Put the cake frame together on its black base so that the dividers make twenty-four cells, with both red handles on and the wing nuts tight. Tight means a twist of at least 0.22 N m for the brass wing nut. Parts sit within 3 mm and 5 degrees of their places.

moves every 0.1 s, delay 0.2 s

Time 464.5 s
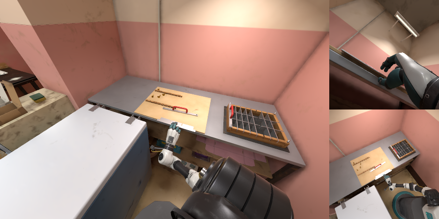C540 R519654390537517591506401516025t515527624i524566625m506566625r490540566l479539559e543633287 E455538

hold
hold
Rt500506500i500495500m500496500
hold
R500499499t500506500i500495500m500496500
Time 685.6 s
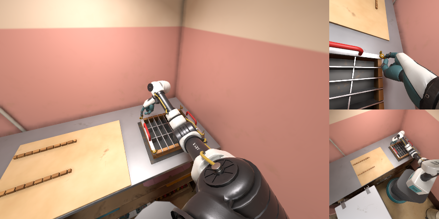C540 R479636400514599499402514511000t533578594i529613620m505540564r490537559l478538555e525603329 E455538

R506498488i502496502
R502498487i503495502
R498498486i503494502
R495498487i503496501
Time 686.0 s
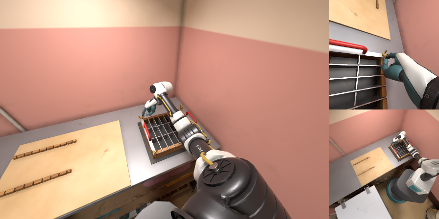C540 R481636397514599499402514513000t533578594i525612620m505540564r490537559l478538555e530605328 E455538

R493499489i504498501
R491499492i505500500
R489498494i504502499
R488498497i503503499
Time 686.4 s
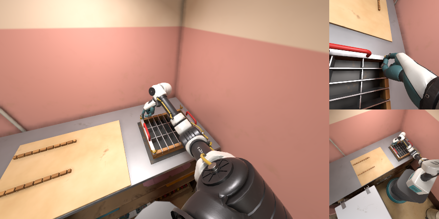C540 R479636393514599499402514512000t533578594i527605623m505540564r490537559l478538555e531607326 E455538

R488498500
R489498503i501505499
R490499505i501506498
R493498507
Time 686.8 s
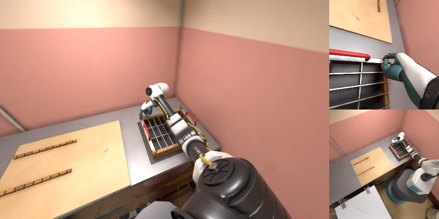C540 R475636393514599499402514511000t533578594i531603624m505540564r490537559l478538555e527608326 E455538

R496498508i500505498
R499498510i499507497
R502498510i499507497
R505497509
